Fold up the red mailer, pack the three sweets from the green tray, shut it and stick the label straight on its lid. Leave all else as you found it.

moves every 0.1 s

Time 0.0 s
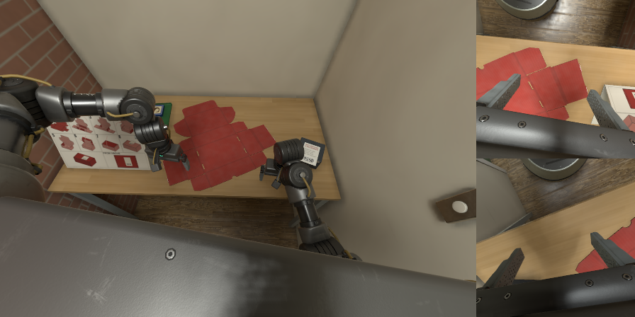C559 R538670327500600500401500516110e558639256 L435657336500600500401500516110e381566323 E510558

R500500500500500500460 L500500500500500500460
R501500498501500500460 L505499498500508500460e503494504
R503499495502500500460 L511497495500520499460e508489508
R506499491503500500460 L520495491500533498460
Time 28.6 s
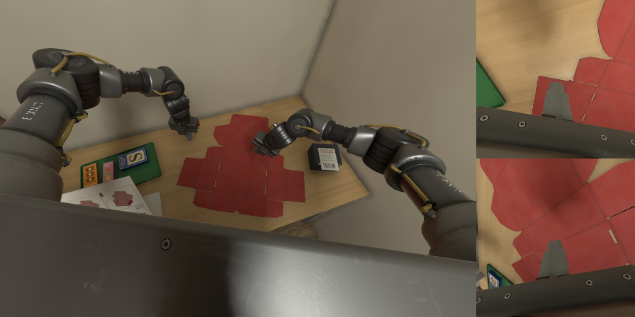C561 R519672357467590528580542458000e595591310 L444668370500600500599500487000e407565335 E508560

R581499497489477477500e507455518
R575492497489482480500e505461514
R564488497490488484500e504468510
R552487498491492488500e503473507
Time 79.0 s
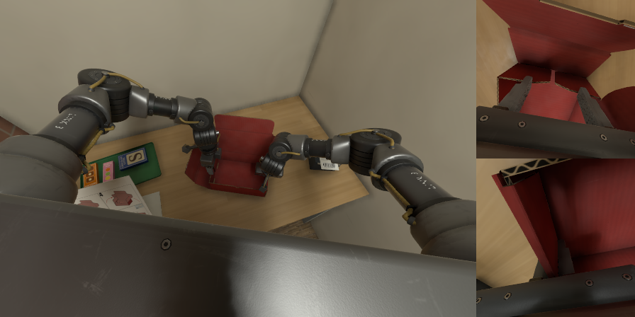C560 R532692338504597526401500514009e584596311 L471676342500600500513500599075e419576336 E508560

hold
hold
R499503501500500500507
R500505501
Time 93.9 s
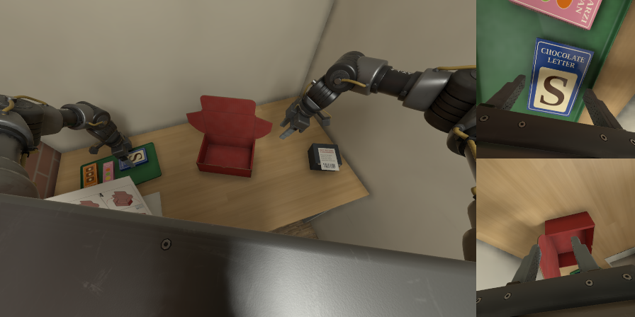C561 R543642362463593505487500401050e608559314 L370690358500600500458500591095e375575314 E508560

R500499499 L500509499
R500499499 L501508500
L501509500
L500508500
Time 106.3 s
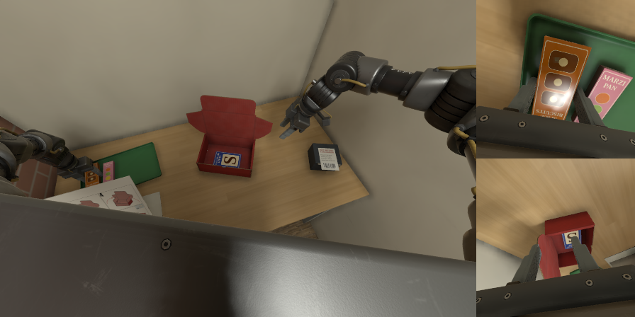C561 R543642362463593505487500401050e608559315 L329695333500600500590500543059e365583298 E508560

L500499500500500500497
hold
L500500500500500500497
hold
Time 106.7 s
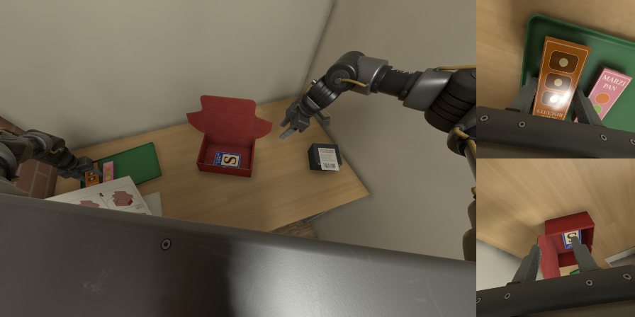C561 R543642362463593505487500401050e608559314 L329695333500600500590500543057e365583298 E508560

hold
L500496500
L500489500
L500478500
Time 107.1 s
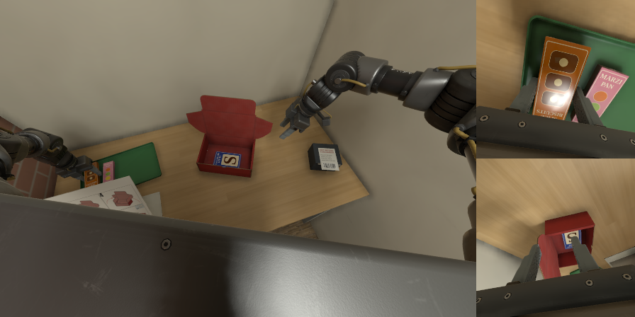C561 R543642362463593505487500401050e608559314 L329693333500600500590500543056e364581298 E508560

L500465500
L500466499
L500479499
hold
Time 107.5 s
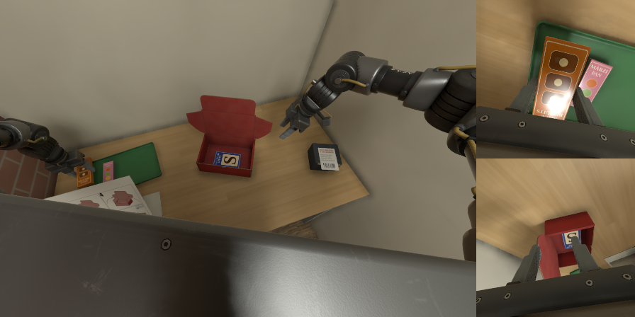C561 R542642362463593505487500401050e608559315 L329682333500600500590500543056e357570295 E508560

hold
hold
hold
hold
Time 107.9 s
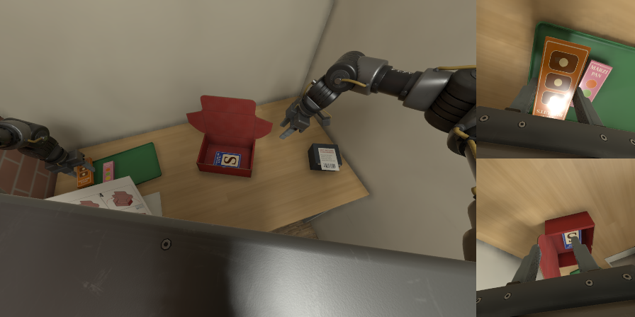C561 R543642362463593505487500401050e608559314 L329683333500600500590500543056e358570294 E508560

L501498499
L501499499
hold
hold
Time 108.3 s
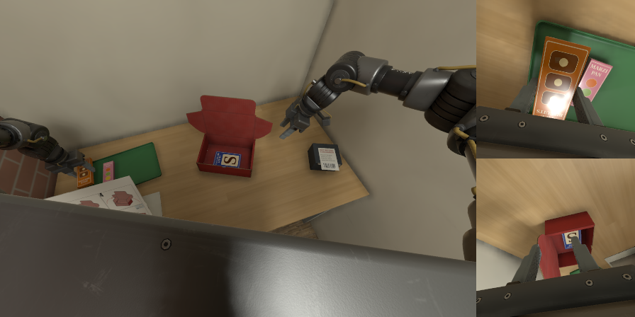C561 R543642362463593505487500401050e608559314 L330682333500600500590500543056e357570294 E508560

L513483503500497500500
L528469507500493500500
L546467513501489500500
L556478514500487500500
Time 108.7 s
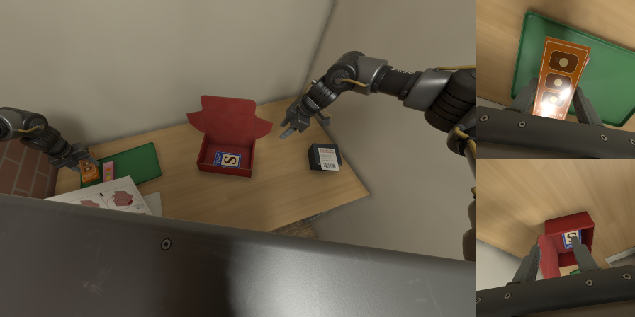C561 R543642362463593505487500401050e608559315 L342673337500600500585500552056e354563291 E508560

L564488516500487499500
L566493517500487499500e508496516
L567495517500486500500
L566494516500486500500
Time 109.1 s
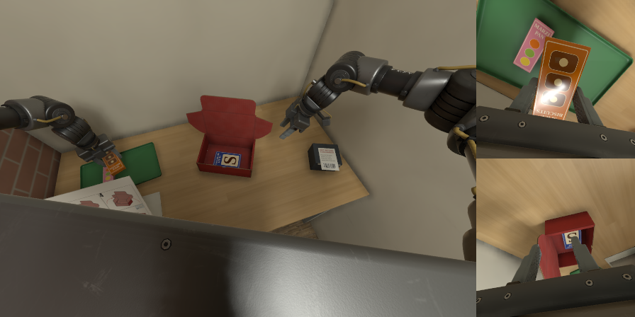C561 R543642362463593505487500401050e608559314 L367670343500600501574500568056e356561295 E508560

L568494516500486499500
L566495515500486499500
L568495516500486500500
L566495516499486500500
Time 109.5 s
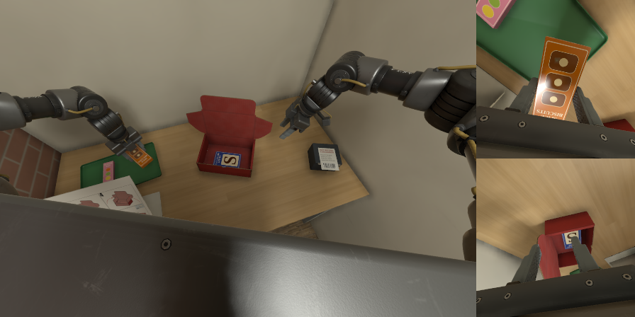C561 R543642362463593505487500401050e608559315 L390668349500600501562500579056e364563306 E508560

L567494517499486500500e535506535
L566494517500486499500e537504534
L567494516500486500500e541505533
L567495515500486500500e544505532
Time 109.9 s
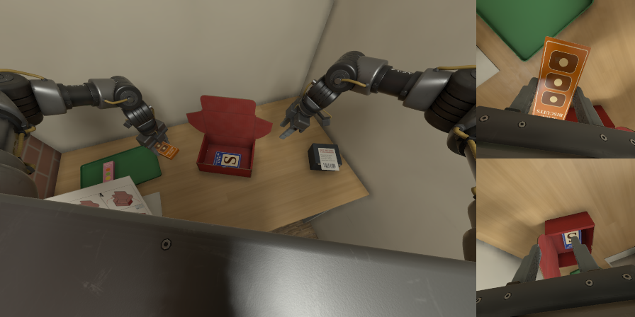C561 R543642362463593505487500401050e608559314 L420666357500600500543500590056e379566320 E508560

L567497510500487500500
L568499505500488500500
L569500501500488500500
L569500499500488500500
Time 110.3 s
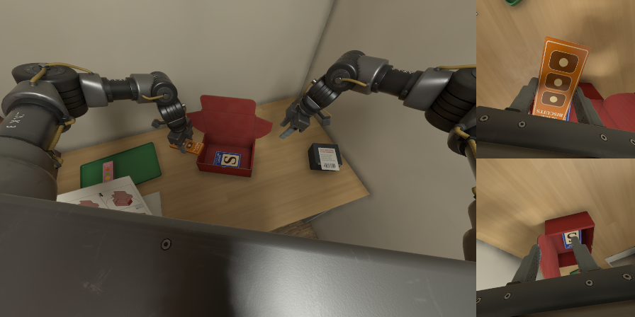C561 R543642362463593505487500401050e608559314 L443665359500600500529500596056e397569330 E508560

L568500498500489500500
L569501498500489499500
L567506496500492499500e558509511
L564514494500495500500
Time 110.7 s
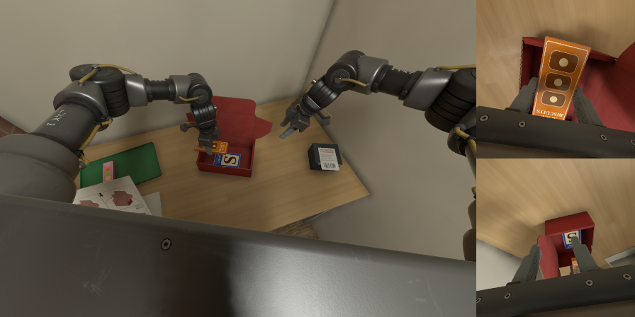C561 R543642362463593505487500401050e608559314 L473667358500600500515500599056e419573336 E508560

L551530494
L535545495
L516549497
L504544499
